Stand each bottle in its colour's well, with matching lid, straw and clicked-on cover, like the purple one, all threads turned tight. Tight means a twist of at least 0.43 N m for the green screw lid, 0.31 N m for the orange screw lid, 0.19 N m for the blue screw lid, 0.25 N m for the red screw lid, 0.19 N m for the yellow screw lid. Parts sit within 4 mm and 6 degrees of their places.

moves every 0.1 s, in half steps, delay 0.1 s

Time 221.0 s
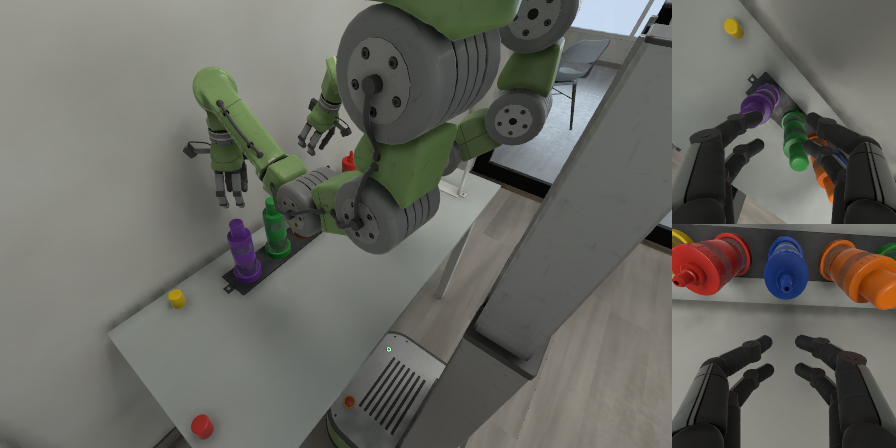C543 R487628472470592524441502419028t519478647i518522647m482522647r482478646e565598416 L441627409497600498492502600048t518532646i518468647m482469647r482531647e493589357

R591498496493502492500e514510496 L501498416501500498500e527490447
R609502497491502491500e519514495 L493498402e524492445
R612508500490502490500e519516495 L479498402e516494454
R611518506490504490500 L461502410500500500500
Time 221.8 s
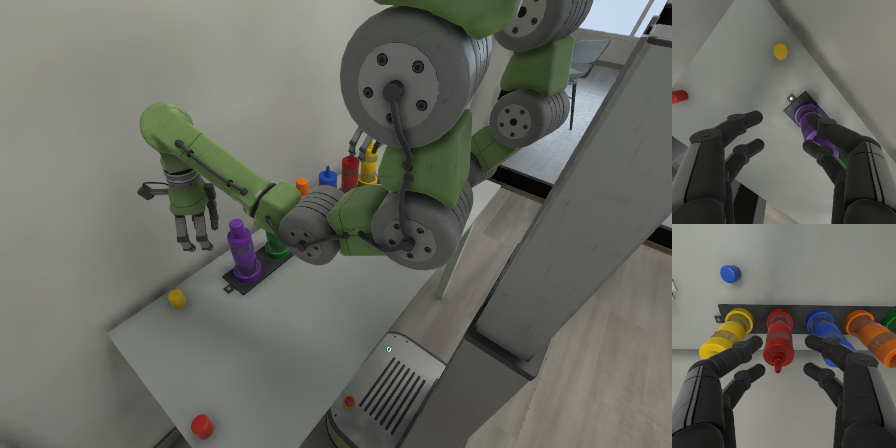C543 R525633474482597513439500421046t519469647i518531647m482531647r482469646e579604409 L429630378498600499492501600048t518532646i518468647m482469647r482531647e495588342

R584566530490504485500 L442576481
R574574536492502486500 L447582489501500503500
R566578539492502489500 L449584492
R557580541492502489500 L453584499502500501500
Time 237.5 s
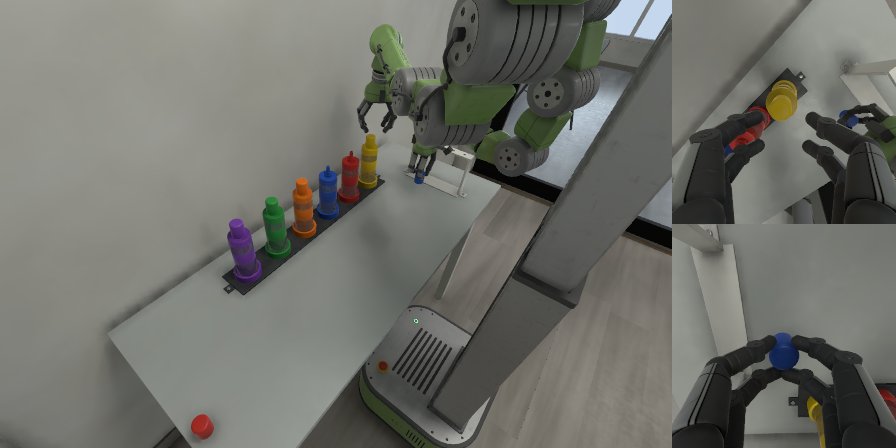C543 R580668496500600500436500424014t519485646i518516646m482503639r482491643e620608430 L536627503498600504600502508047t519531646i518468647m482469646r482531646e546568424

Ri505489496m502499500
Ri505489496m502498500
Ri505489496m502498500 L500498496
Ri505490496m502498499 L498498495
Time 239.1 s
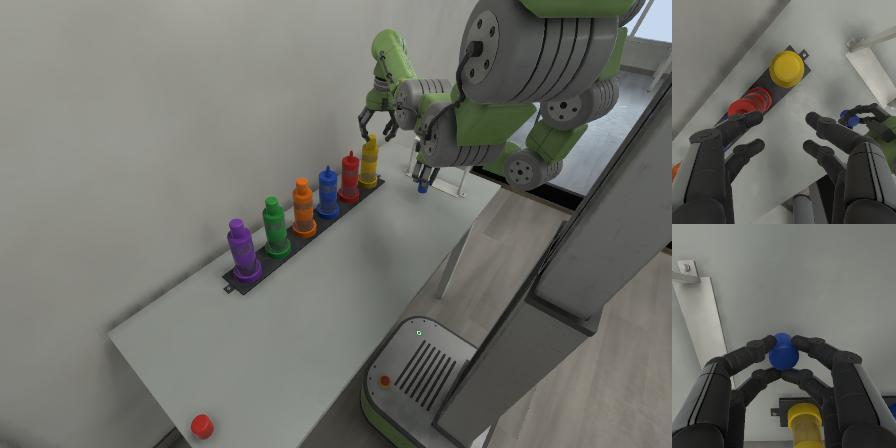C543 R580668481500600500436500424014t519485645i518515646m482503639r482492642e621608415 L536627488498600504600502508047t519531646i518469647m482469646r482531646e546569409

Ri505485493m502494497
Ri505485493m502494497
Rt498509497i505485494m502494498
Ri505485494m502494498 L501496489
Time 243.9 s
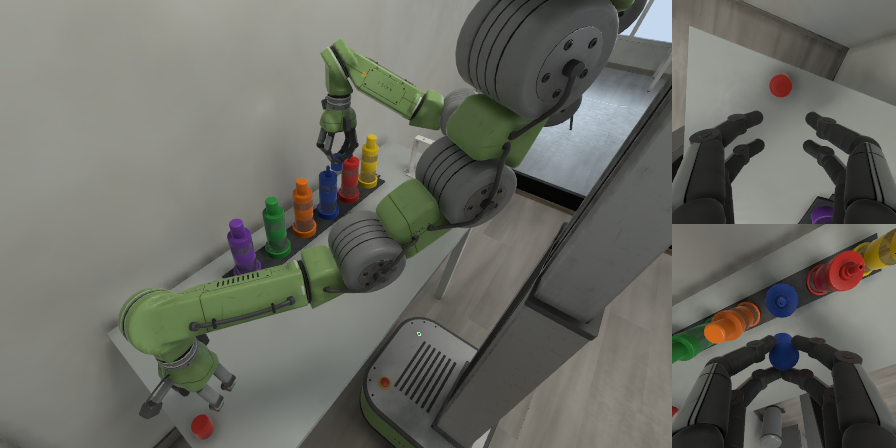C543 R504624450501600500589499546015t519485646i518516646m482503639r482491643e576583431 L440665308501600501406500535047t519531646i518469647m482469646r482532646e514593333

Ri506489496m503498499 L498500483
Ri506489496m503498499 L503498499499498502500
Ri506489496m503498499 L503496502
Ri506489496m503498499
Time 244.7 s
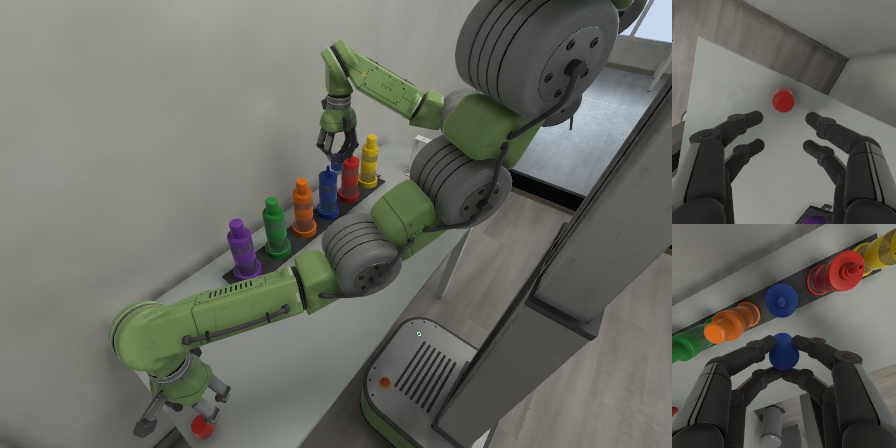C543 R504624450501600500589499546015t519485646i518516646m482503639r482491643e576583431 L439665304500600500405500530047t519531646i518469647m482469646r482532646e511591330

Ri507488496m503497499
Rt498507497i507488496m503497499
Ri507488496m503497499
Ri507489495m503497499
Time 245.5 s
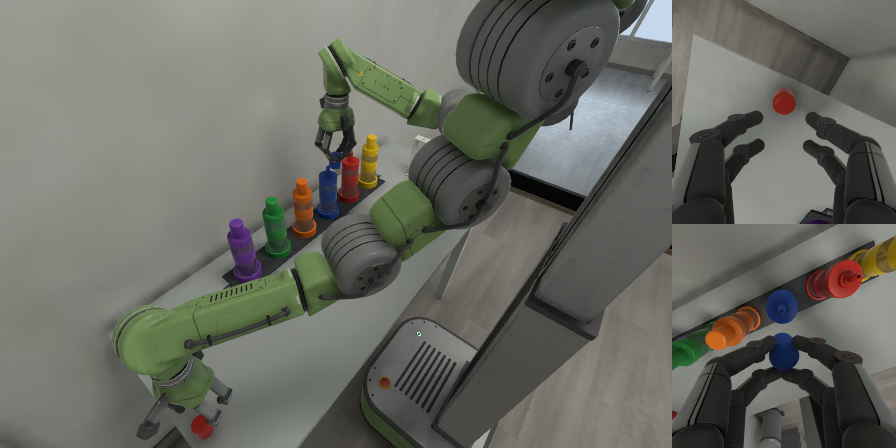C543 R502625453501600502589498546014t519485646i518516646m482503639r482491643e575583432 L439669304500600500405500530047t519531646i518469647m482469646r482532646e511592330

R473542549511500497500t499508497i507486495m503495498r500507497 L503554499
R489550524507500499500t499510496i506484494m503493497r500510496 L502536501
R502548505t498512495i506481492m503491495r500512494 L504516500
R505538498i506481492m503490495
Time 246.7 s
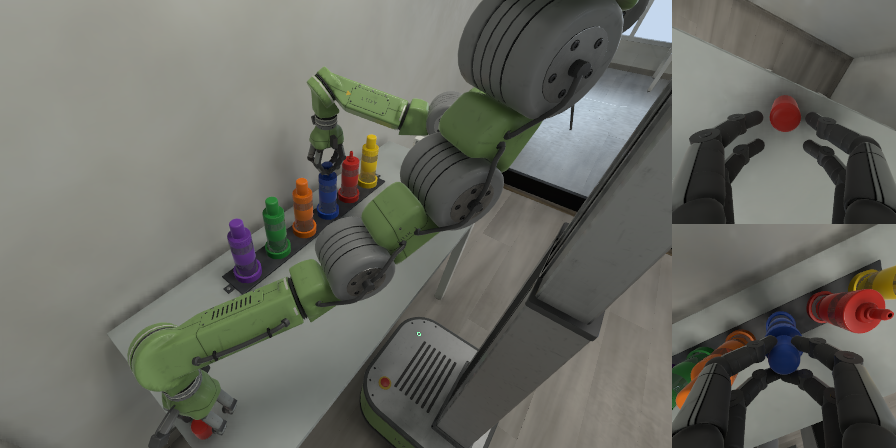C543 R497641461502600509589494546013t519486645i518515645m482502638r482492642e569587435 L440679303500600500405500530047t519531646i518469647m482469646r482532646e508592329

Rt499521489i500468483m500485493r500523486
hold
Rt499522489i500467482m500484493r500524486
R507530499t498522488i500466480m500483491r500525484
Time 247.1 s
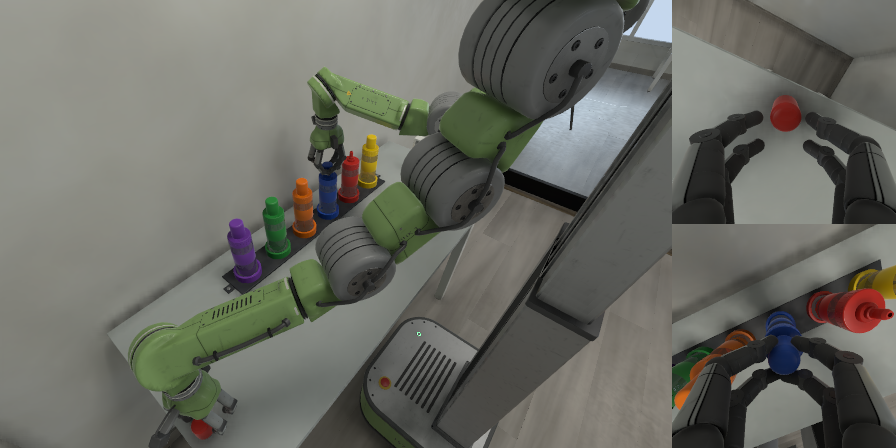C543 R497641461502600509589494546012t520487644i518515644m482502637r482492642e569587435 L440679303500600500405500530047t519531646i518469647m482469646r482532646e509592329

R507540499i500465480m500482491r500526484
R509540500t498522488
Rt498524487i500463477m500480489r500528481
Ri500462476m500479488r500529480
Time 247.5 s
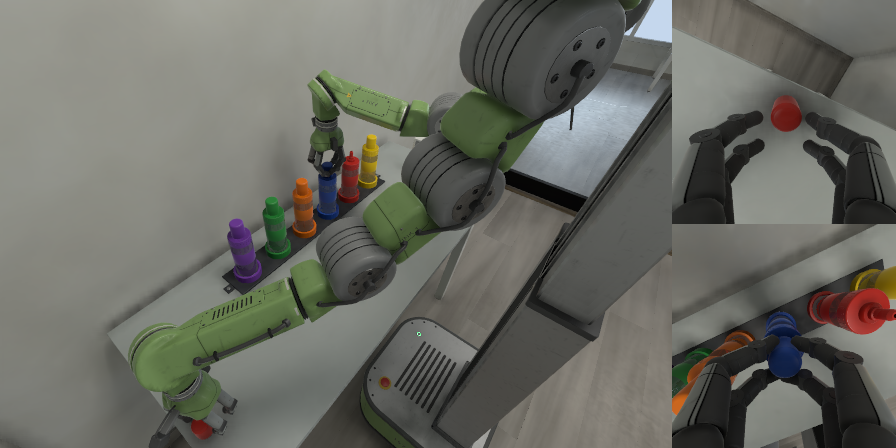C543 R497643461502600509589494546011t520488643i518515644m482501637r482492642e569587435 L440679303500600500405500530047t519531646i518469647m482469646r482532646e508592329

Rt498524487i500461476r500530480
hold
hold
R507512499498500499500t499512495i500479491m500489495r500516492 L499502502t500495500i500505500m500505500r500495500
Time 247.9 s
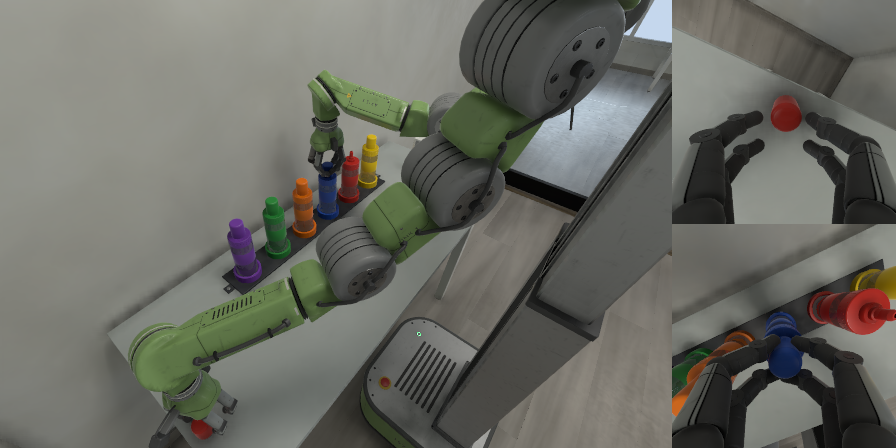C543 R497643461502600509589494546010t521489643i518515644m482501637r482492642e569587435 L440679303500600500405500530047t519531646i518469647m482469646r482532646e508592329

R504498500500500500500t500499500i500499500m500499500r500501500 L499504502t500490500i500511500m500511500r500489500
R503496499i500501500m500501500r500499500 Lt500489500i500512500m500511500r500488500
R503496499500500500500t499498500m500502500 Lt500489500i500511500m500511500r500489500
Rt499498500i500501500m500503500r500500499 Lt500488496i500519493m500517494r500483494
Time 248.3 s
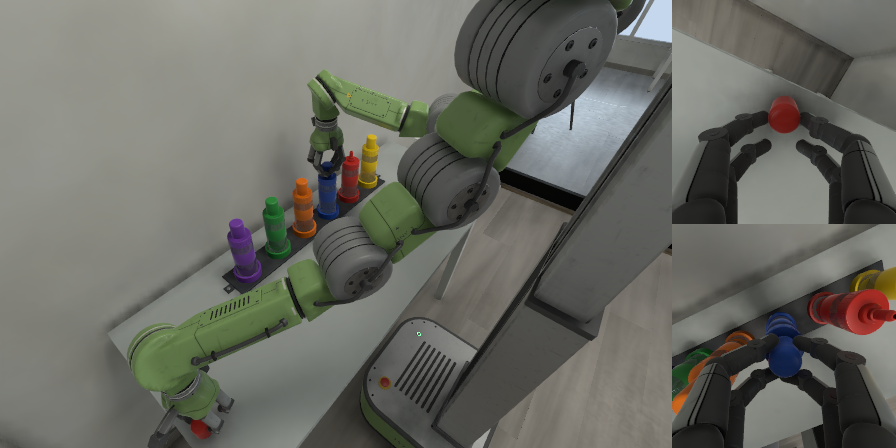C543 R497642461502600509589494546014t522487643i518518645m482502637r482489643e570588434 L439680304500600500405500530030t519523647i518476647m482479646r482521646e508592329

R507496499t499498500i500501500m500503501r500499500 L507496499t500471484i500544474m500538476r500462476
R504490500t499489502i500509501m500517506r500488502 L504482500t500457469i500558450m500548456r500451456
R502480501t498481502i500515501m500529508r500483503 L503462504m500538466r500462466
R502462501t498484502i500515501m500531507r500484503 L512440520500502500500t499455468i500560447m500540465r500460465
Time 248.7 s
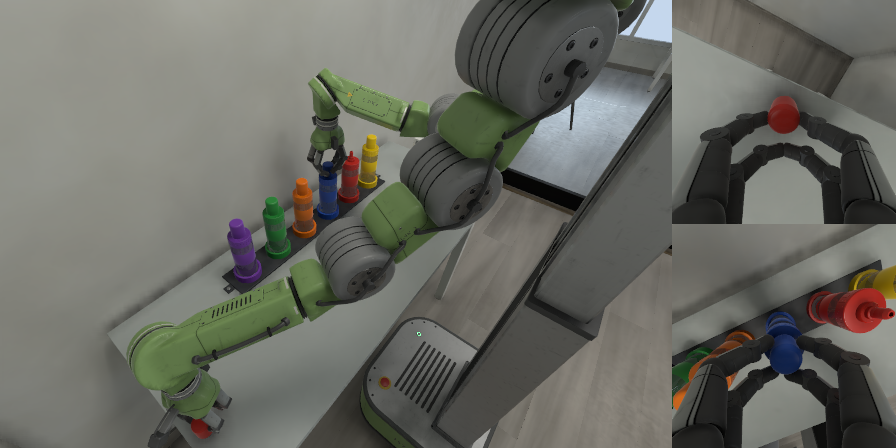C543 R497641461502600510589494546028t520479645i518524646m482512641r482483644e570588434 L439677303500600500405500530026t519520645i518478646m482496638r482505639e509593329

R510448503t499493501i500506501m500515504r500489502 L524428543500508500500t499456469m500540466
R525444516500504500500t499500501i500500501m500503502 L536440570500518500500t499456470
R543454530500508500500i500497500m500498500 L548458591499526497500
R557472541499514502500i500498500 L554470601499534497500
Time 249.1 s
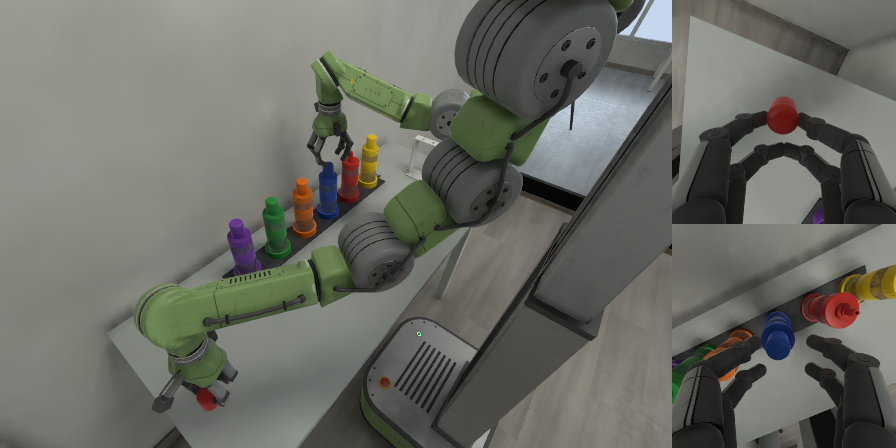C543 R500631463502600510590494544048t519468646i518533647m482532647r482470647e571585435 L445665314499600500408500538026t518519645i518477646m482496639r482505639e518595334

R562488548500518500500r500499500 L553474603500540500500
R564496549498520499500 L553476603501542498500
R564496549498520499500 L550474603501544498500
R567496548500522500500 L550474603501544498500
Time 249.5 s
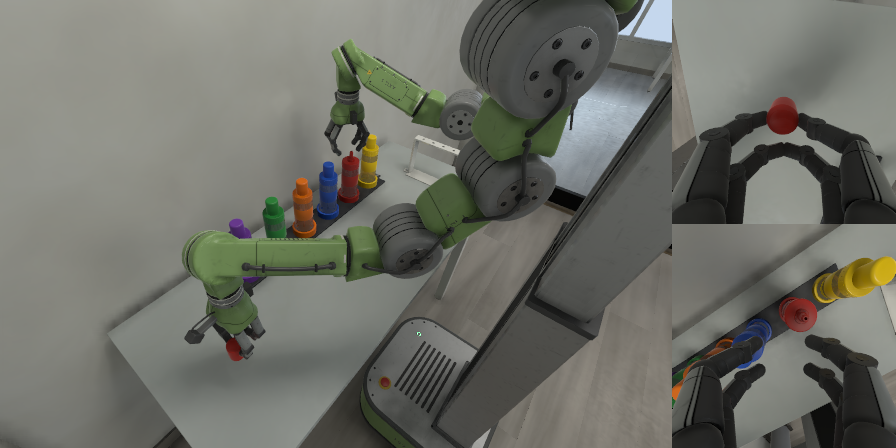C543 R513628473502600508595495532046t518469647i518531647m482531646r482469647e579586437 L456659335500600499422501562026t518519645i518477646m482496639r482505639e531597343

R567498548501522498500 L553474603503542499500
R567498548501520498500 L553474603503542499500
R564496549500520500500 L551474602501544498500
R566496550500520500500 L551474602501544498500
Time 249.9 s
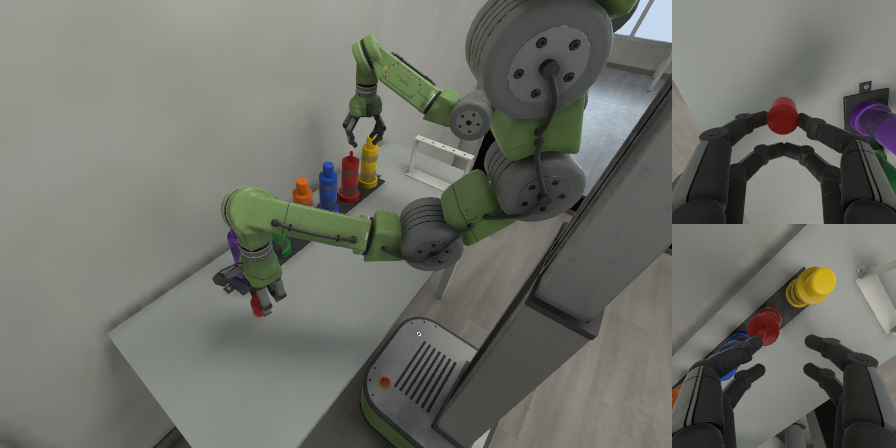C543 R525628482503600508598495519046t518469647i518531647m482531646r482469647e586587439 L465654354499600499441500581026t518519645i518477646m482496639r482505639e542597346

R566496550501520498500 L553474603501544498500
R565496548501520498500 L553474603501544498500
R565496548500520500500 L551474602503542499500
R565496548500520500500 L551474602503542499500t501457471i499561446m500540464r500459464
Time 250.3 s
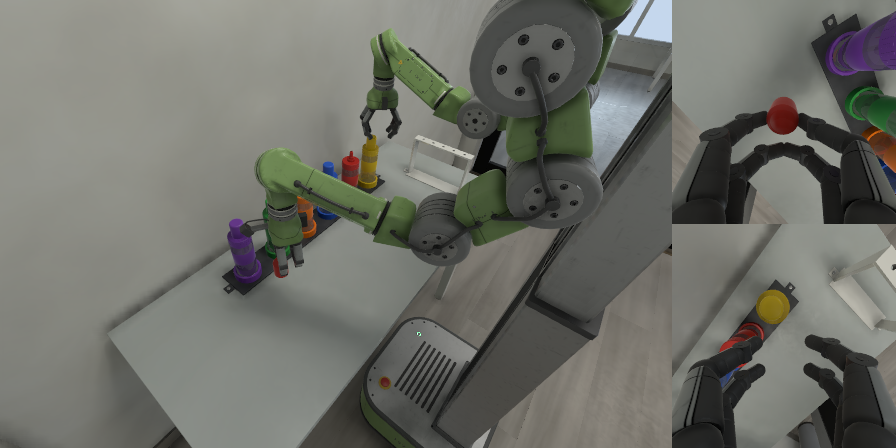C543 R540627494504600507600495502046t518469647i518531647m482531646r482469647e592588441 L477648378499600499473501596026t518519645i518477646m482496639r482505639e547595348

R565496548501522498500 L551474602501544498500
R564496549501522498500 L551474602501544498500
R564496549501520498500 L551474602501542498500
R565496548501520498500 L551474602503542499500
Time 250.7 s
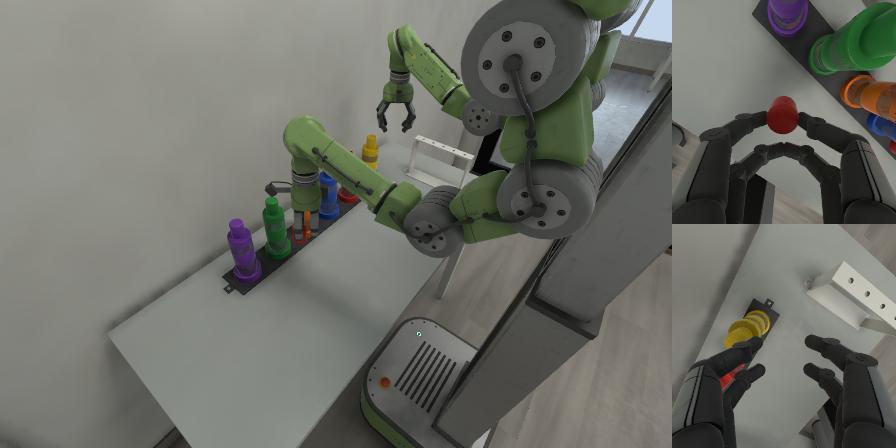C543 R552626503505600506599495489046t518469647i518531647m482531646r482469647e597587443 L486644396499600499500501600026t519519645i518477646m482496639r482505640e546593350

R565496548501520498500 L551474602503544499500
R565496548501520498500 L551472602501544498500
R563496547501520498500 L551472602500544500500
R558496544501518498500 L552474600503542499500
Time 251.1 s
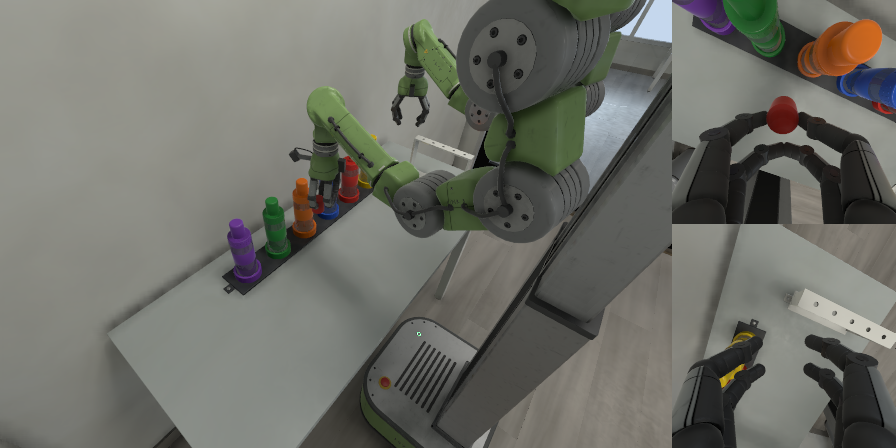C543 R567626515507600505596495473046t518469647i518531647m482531646r482469647e600586447 L498637420499600499534502594026t519519645i518477646m482496639r482505640e543590358

R550496537501516498500 L552472600503542499500
R537496525503512499500 L550472599501542498500
R522496514502508501500 L550472599501542498500
L550472599503542499500
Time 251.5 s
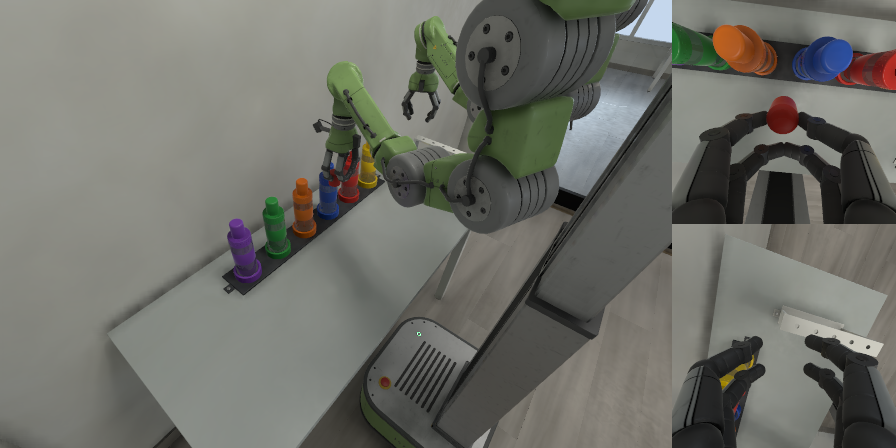C543 R577625522508600505593495463046t518469647i518531647m482531646r482469647e602586452 L508632442499600498561502579026t519519645i518477646m482496639r482505640e540586372

R503498499 L549472598503542499500
L548472595503542499500
L546474590503540499500
R500498496 L536480570503530499500
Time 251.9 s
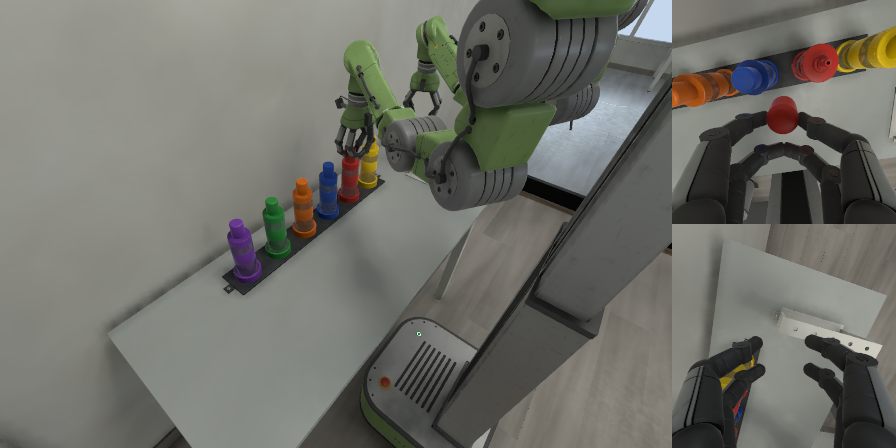C543 R577625523508600505592495462046t518469647i518531647m482531646r482469647e603586452 L519626462499600499582501557026t519519645i518477646m482496639r482505640e540579388

L523486545502520501500
L512492520503510499500
L503496504503504499500
hold
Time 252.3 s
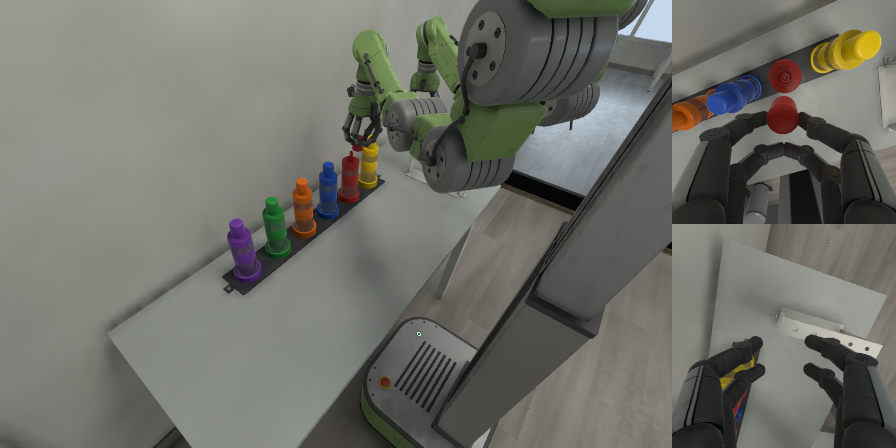C543 R578625523508600505592495462046t518469647i518531647m482531646r482469647e603586452 L523624471499600499589501546026t519519645i518477646m482496639r482505640e541574397

hold
hold
hold
L500500496
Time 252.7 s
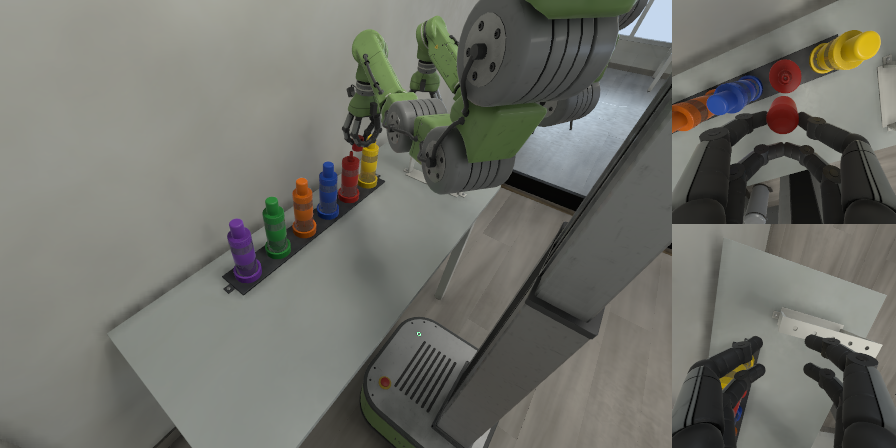C543 R577625523508600505592495462046t518469647i518531647m482531646r482469647e603586452 L523624471499600500589501546026t519519645i518477646m482496639r482505640e541574397

L498500495
Li499561445r500459463
hold
hold
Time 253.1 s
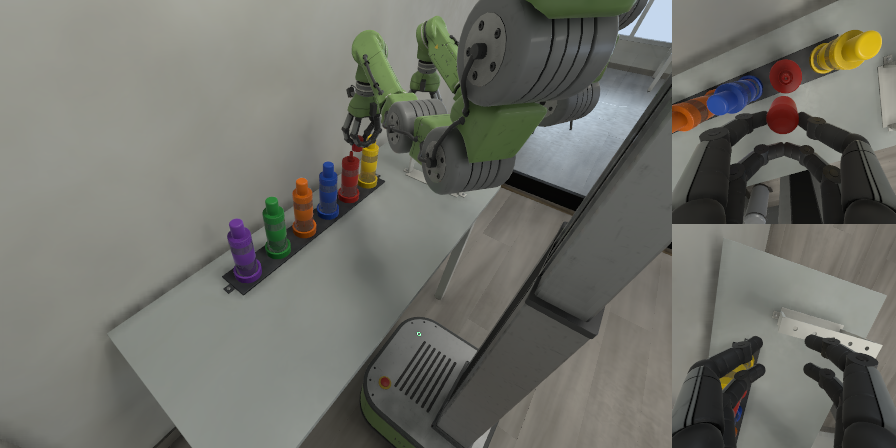C543 R577625523508600505592495462046t518469647i518531647m482531646r482469647e603586452 L523624471499600500589501546026t519519645i518477646m482496639r482505640e541574396

hold
L495502509
L489508524499500502500
L484528537498500503500
L482548540498500503500
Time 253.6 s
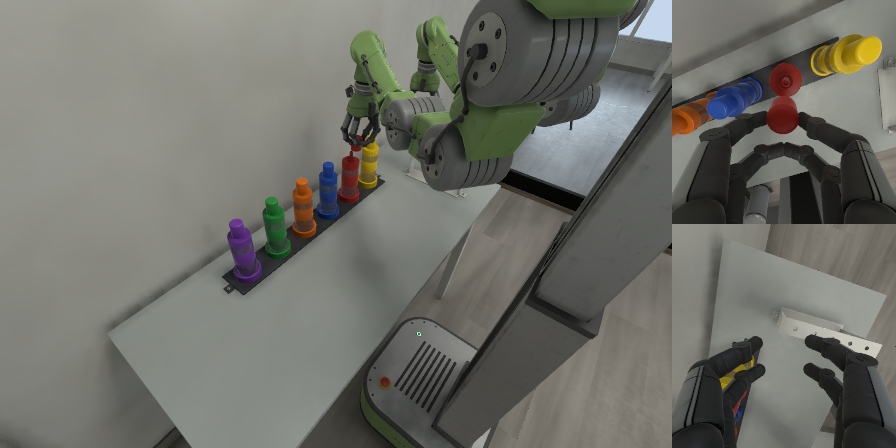C543 R577625523508600505592495462046t518469647i518531647m482531646r482469647e603586452 L522625474499600500589501546026t519519645i518477646m482496639r482505640e540573399

L488554525
L495548509
L499540497
L501530494
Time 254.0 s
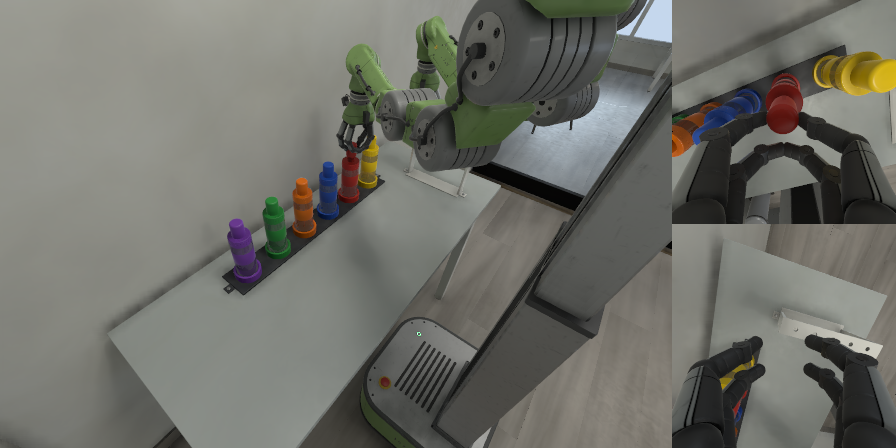C543 R577625523508600505592495462046t518469647i518531647m482531646r482469647e603586452 L519636480498600498589503546026t519519645i518477646m482496639r482505640e539573405

L500528496
L501528498
L500532496
L498536495t500457470i500561449
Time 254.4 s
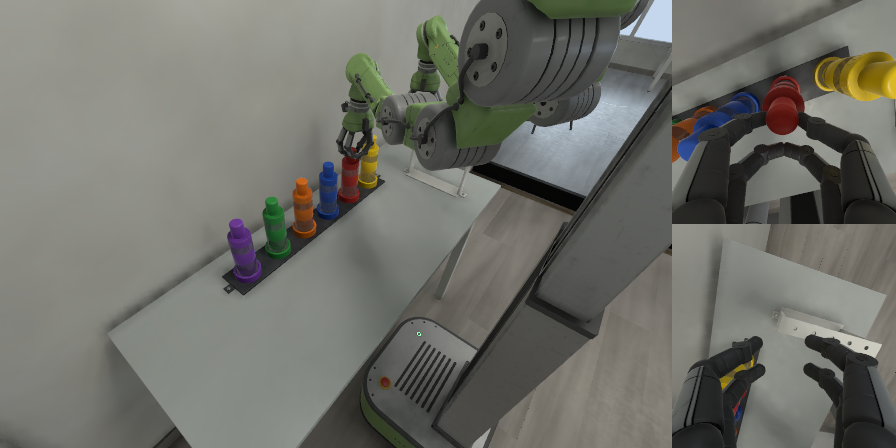C543 R578625523508600505592495462046t518469647i518531647m482531646r482469647e603586452 L519640480497600499589503546026t519519644i518477645m482496639r482505640e539574405

L498536495
hold
L500532488t499461474i500563451
hold
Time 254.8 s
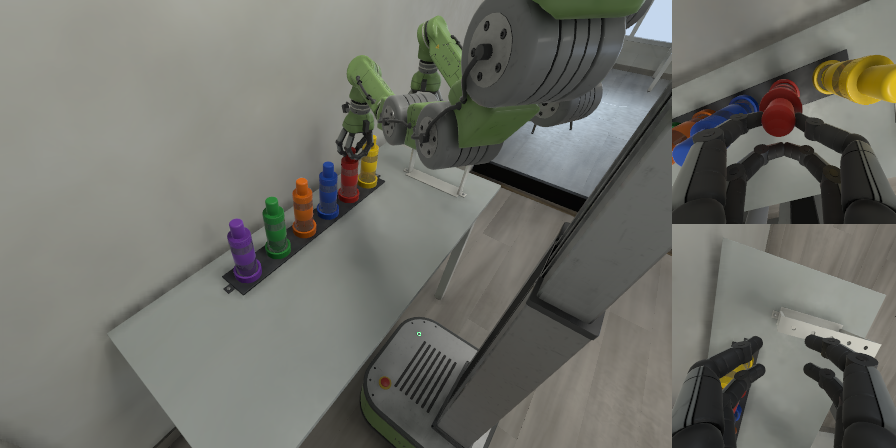C543 R578625522508600505592495462046t518469647i518531647m482531646r482469647e603586452 L519641481496600501589503546026t519515642i518473644m482496639r482505640e539575406

R497496501 L500528488t500469482i500555468m500533474r500466474
R497482501 L499512493497500498500t501489495i500522494m500513493r500487493
R497466501 L500498496498500499500t501500500i500500501m500501500r500499500
R498458499 L499496497500500500500t500501500i500499500m500499500r500501500
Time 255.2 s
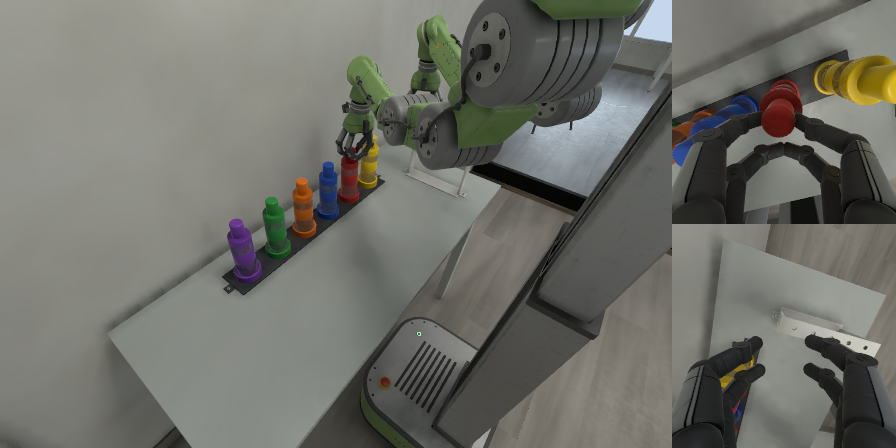C543 R578624523508600505592495462046t518469647i518531647m482531646r482469647e602585452 L519641481496600501589503546027t518515642i518473645m482496640r482505640e539575405

R499460497 Lt500501500i500499500
R501472494e500468500 Lt500501499i500499499m500499499r500501499e499500502
L503496495t500506501i500496500m500493501r500507501
L503486495t500517503i500488500m500478504r500522504
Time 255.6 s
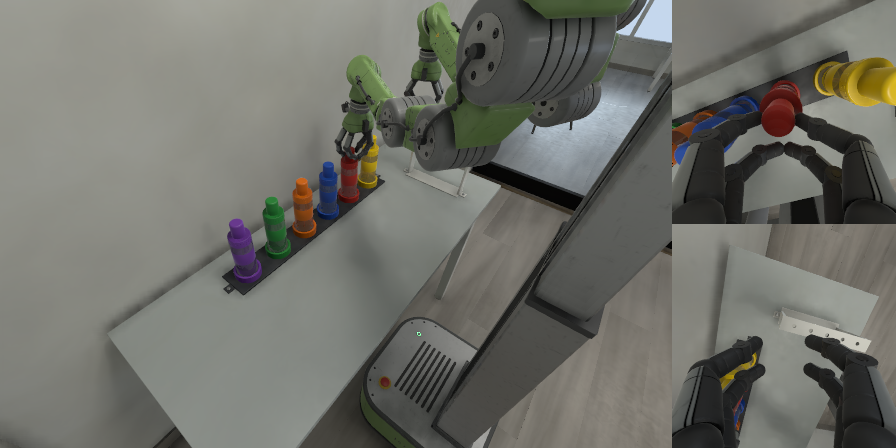C543 R577617523508600505592495462046t518469647i518531647m482531646r482469647e602579453 L519641482496600501589503546032t519518642i518470645m482493641r482507641e539576405

L502474497t500524504i500483501m500471505r500528505
L501452498t500516503i500488501m500475504r500524504
L499434497t500506501i500496501m500485502r500514502
L499422497i500501501m500493501r500507501
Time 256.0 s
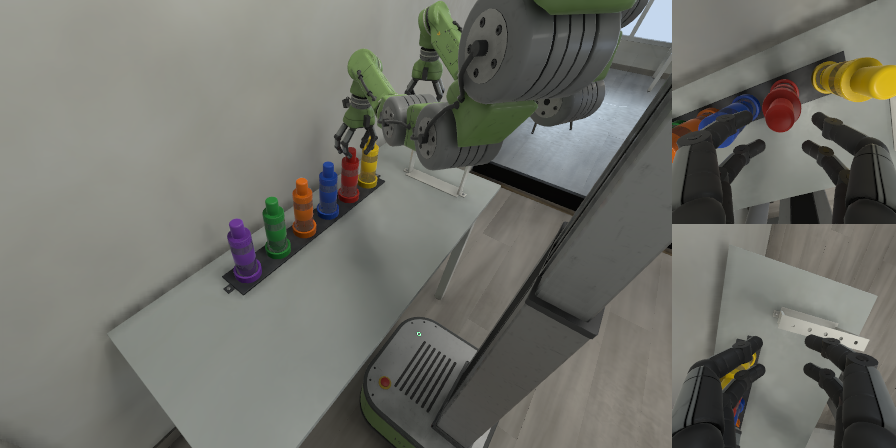C543 R577616523508600505592495462046t518469647i518531647m482531646r482469647e602578452 L519636481496600501589503546069t519540646i518455646m482467646r482533646e539574405

L500424496i500503500
L502442497t500501500i500504500m500498500r500502500
L502464497
L499482497
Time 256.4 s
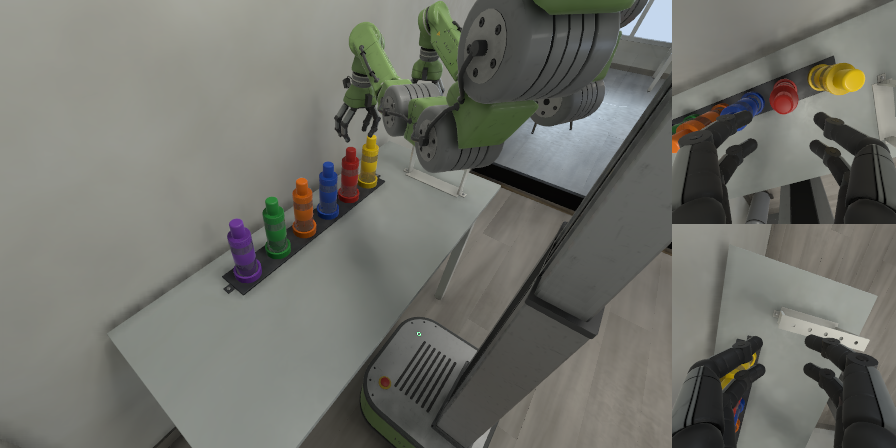C543 R577616523508600505592495462046t518469647i518531647m482531646r482469647e602578452 L519621481496600502589503546067t519540646i518457647m482460647r482540647e539569405

hold
hold
hold
hold
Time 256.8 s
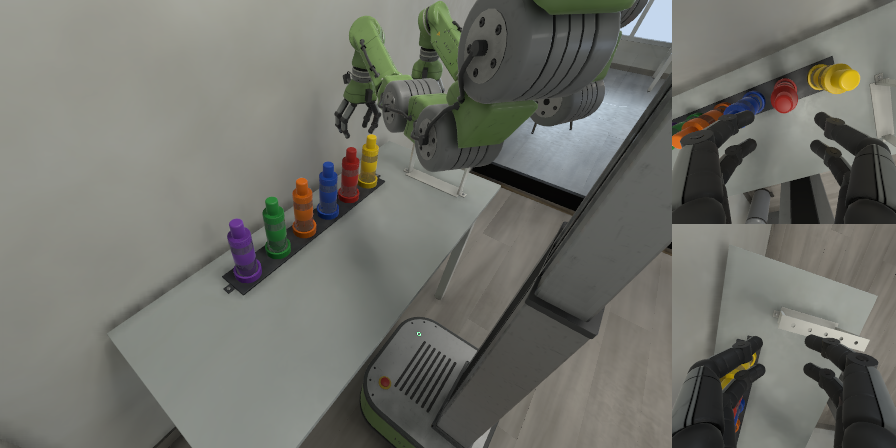C543 R577616523508600505592495462046t518469647i518531647m482531646r482469647e602578452 L519619481496600501589503546067t519541646i518459647m482459646r482541647e539568406

hold
R500498496
L500498496
R500498496
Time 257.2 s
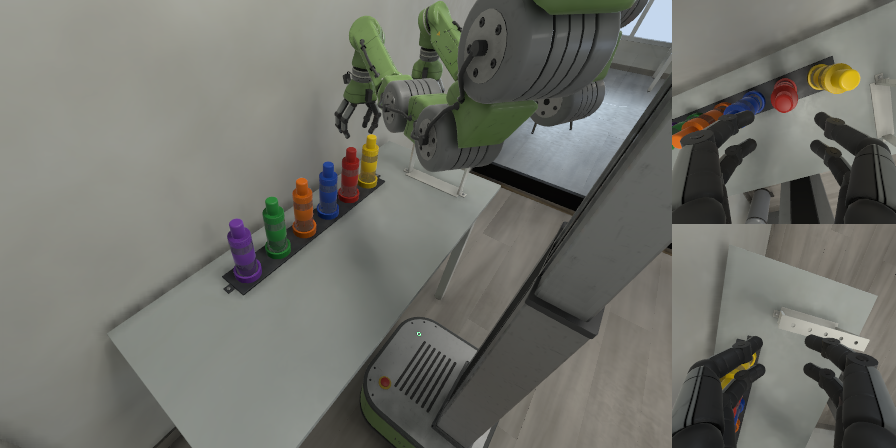C543 R577616523508600505592495462046t518469647i518531647m482531646r482469647e602578452 L519619481496600501589503546067t519541646i518459647m482459646r482541647e539568406

hold
hold
hold
L502498497
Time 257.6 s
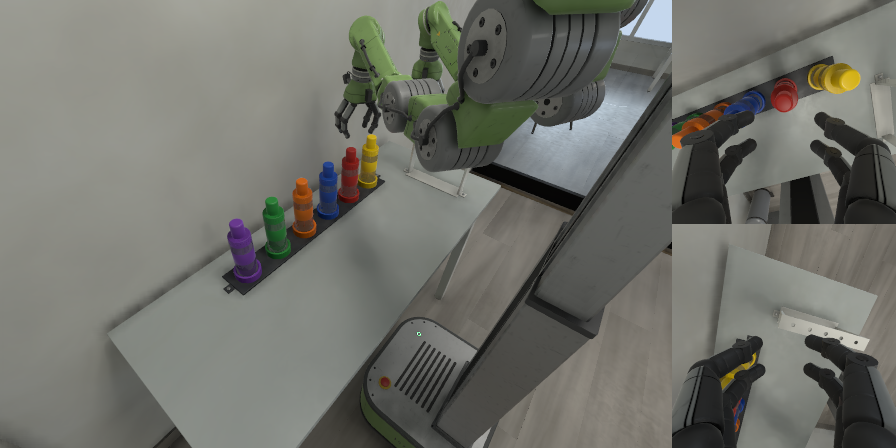C543 R577616523508600505592495462046t518469647i518531647m482531646r482469647e602578452 L519619481496600501589503546067t519541646i518459647m482459646r482541647e539568406

hold
hold
hold
hold
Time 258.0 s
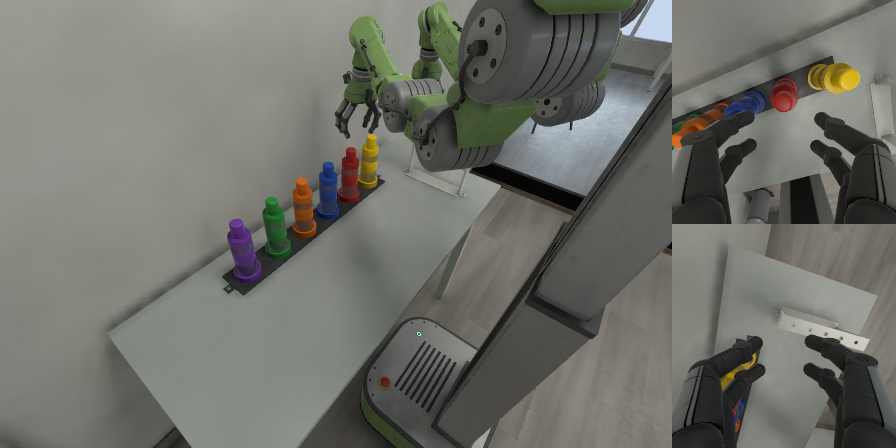C543 R577616523508600505592495462046t518469647i518531647m482531646r482469647e602578452 L519619481496600501589503546067t519541646i518459647m482459646r482541647e539568406

hold
hold
hold
hold
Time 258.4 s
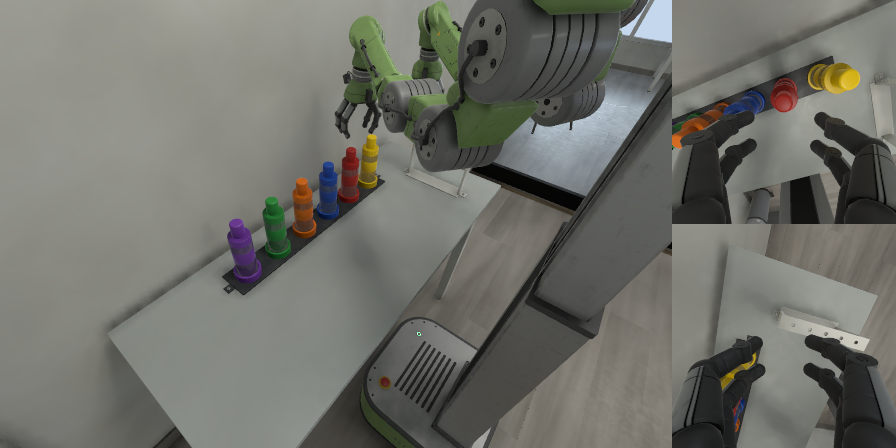C543 R577616523508600505592495462046t518469647i518531647m482531646r482469647e602578452 L519619481496600501589503546067t519541646i518459647m482459646r482541647e539568406

hold
hold
hold
hold
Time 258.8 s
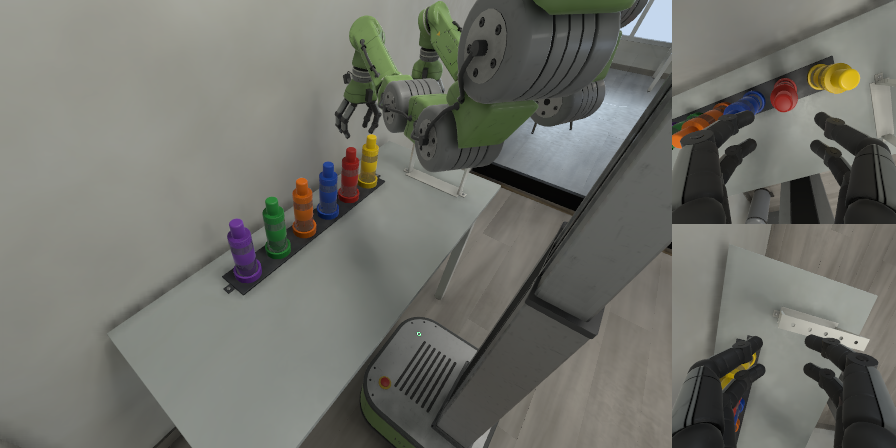C543 R577616523508600505592495462046t518469647i518531647m482531646r482469647e602578452 L519619481496600501589503546067t519541646i518459647m482459646r482541647e539568406

hold
hold
hold
hold
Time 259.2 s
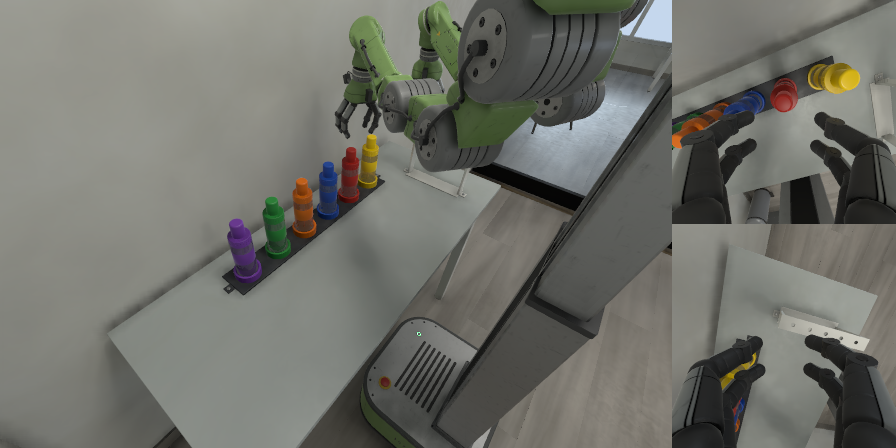C543 R577616523508600505592495462046t518469647i518531647m482531646r482469647e602578452 L519619481496600501589503546067t519541646i518459647m482459646r482541647e539568406

hold
hold
hold
hold
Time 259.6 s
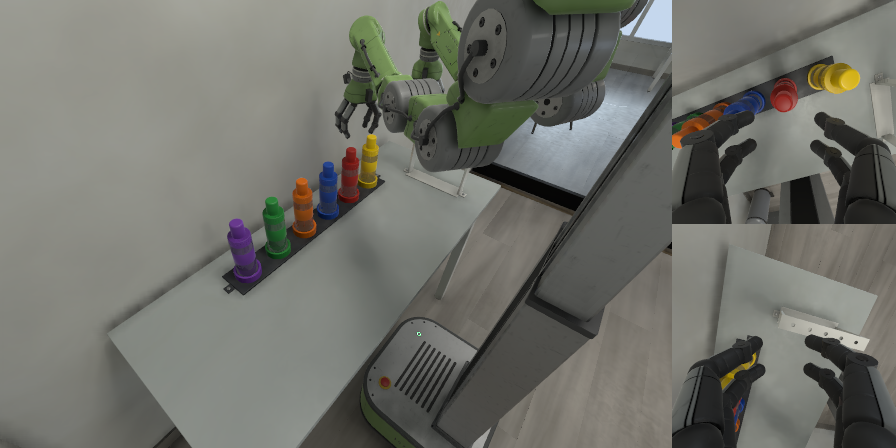C543 R577616523508600505592495462046t518469647i518531647m482531646r482469647e602578452 L519619481496600501589503546067t519541646i518459647m482459646r482541647e539568406

done
